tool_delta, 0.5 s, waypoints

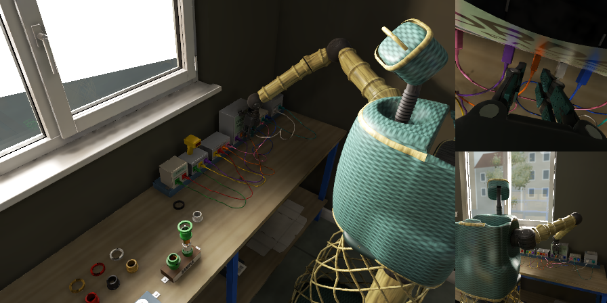R 128 1068 1619, -12 99 9, 62 0 79, 30. Camera 1162, 0 59 81, 100 -1 0

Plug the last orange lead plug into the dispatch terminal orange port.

R416501373500489500500
